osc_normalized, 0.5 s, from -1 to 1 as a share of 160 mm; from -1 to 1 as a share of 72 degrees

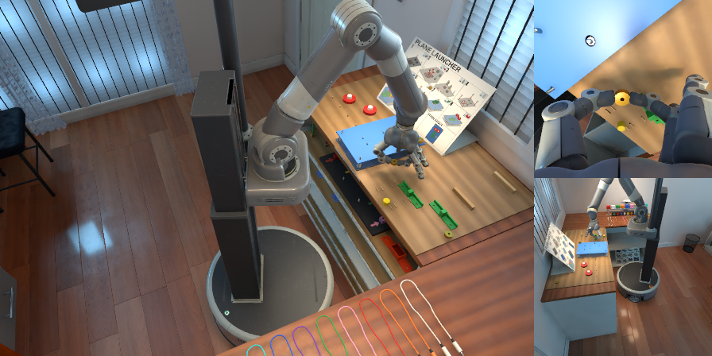R 490 143 871, 0 -1 -100, 94 -33 1, 19, tips 0 -24 157, 30 108 170, 0 19 160, -30 100 175. Base. Camera 85 -848 1955, -5 65 -76, 100 1 -5

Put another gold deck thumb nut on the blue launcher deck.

[-0.593, 0.236, 0.228, 0.005, 0.002, 0.022, 0.94, 0.000, 0.000, 0.000, 0.000, 0.000, 0.000, 0.000, 0.000, 0.000, 0.000, 0.000, 0.000, 0.000, 0.000, 0.000]
